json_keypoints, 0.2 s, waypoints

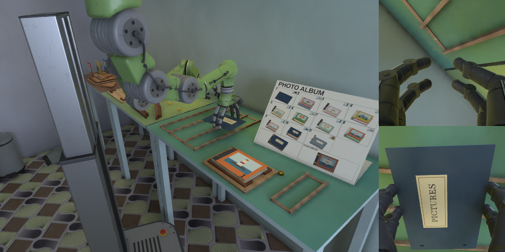R 523 108 70, 1 1 -100, -90 -44 -1, 120, tips 18 -68 147, 18 68 148, -18 68 147, -18 -68 147. L 557 398 110, 63 26 -73, -76 42 -50, 30, tips 18 23 147, 18 -23 146, -18 -23 146, -18 23 146. Base. Camera 64 -896 611, 23 86 -46, 96 -28 -5
{"right": {"points": [521.3, 107.4, 190.1, 585.6, 138.5, 71.0, 459.6, 77.5, 69.3], "thumb": [18.4, -68.4, 147.4], "index": [18.4, 67.6, 147.6], "middle": [-18.4, 67.7, 147.2], "ring": [-18.4, -68.2, 147.4]}, "left": {"points": [481.4, 367.2, 198.3, 537.9, 408.9, 97.8, 575.7, 387.9, 122.8], "thumb": [18.2, 23.1, 146.5], "index": [18.4, -22.8, 146.3], "middle": [-18.4, -22.7, 146.3], "ring": [-18.4, 23.3, 146.2]}, "base": [0.0, 0.0, 0.000]}

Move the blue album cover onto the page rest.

{"right": {"points": [513.9, 51.6, 204.1, 570.5, 77.8, 84.0, 456.9, 25.4, 84.2], "thumb": [18.4, -56.7, 149.9], "index": [18.4, 50.6, 151.2], "middle": [-18.4, 48.7, 151.0], "ring": [-18.4, -49.9, 151.1]}, "left": {"points": [481.2, 366.4, 198.7, 537.8, 408.1, 98.3, 575.5, 387.2, 123.2], "thumb": [18.2, 23.5, 146.5], "index": [18.4, -22.7, 146.3], "middle": [-18.4, -23.0, 146.4], "ring": [-18.4, 23.0, 146.1]}, "base": [-0.1, 0.0, 0.000]}
